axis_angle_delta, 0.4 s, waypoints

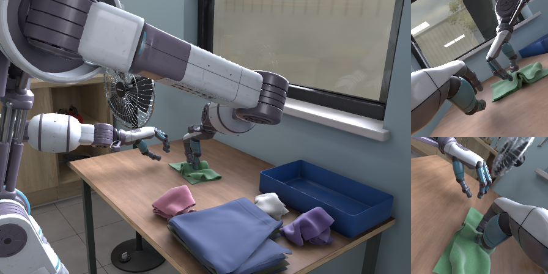R 609 199 36, -1 1 -100, 8 100 1, 4, tips 19 41 153, 25 65 155, 6 65 154. L 544 329 55, 63 -12 -77, -76 8 -64, 25, tips 21 -35 153, 30 -81 154, 6 -81 154. Base. Camera -205 -988 619, 56 77 -31, 81 -59 2

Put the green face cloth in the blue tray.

right position: 1.9 -1.8 15.6; rotation: 0.95 -0.05 0.32 7.0; gripper: 0.0; thumb: 0.5 3.1 -1.2; index: 0.4 -2.0 -0.8; middle: 0.0 -0.9 -0.5
left position: 0.0 0.0 0.0; gripper: 2.5; thumb: 0.0 0.0 0.0; index: 0.0 -0.1 0.0; middle: 0.0 -0.1 0.0
base: 0.0 0.0 0.0
